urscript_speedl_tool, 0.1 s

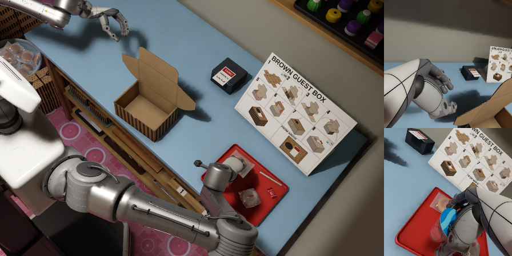R 241 1340 589, 2 100 2, 68 -3 73, 87, tips 10 -1 134, 25 103 136, 6 103 136, -11 103 132. L -184 1149 1080, 52 71 -48, -67 -1 -74, 27, tips 15 -29 134, 25 -72 135, 6 -73 135, -11 -73 131. Base. Camera 2213, 7 86 50, 100 -8 0

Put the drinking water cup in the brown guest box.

speedl(in_tool([0.000, 0.000, 0.000, 0.00, 0.00, 0.00]), a=5) # right
rq_move(46) # right
set_thumb([0.007, 0.017, 0.000]) # right
set_index([0.000, -0.026, 0.002]) # right
set_middle([0.000, -0.026, 0.000]) # right
set_ring([0.000, -0.018, 0.000]) # right
speedl(in_tool([0.000, 0.000, 0.000, 0.00, 0.00, 0.00]), a=5) # left
rq_move(188) # left
set_thumb([0.000, 0.000, 0.000]) # left
set_index([0.000, 0.000, 0.000]) # left
set_middle([0.000, 0.000, 0.000]) # left
set_ring([0.000, 0.000, 0.000]) # left
set_base([0.000, 0.000, 0.00])
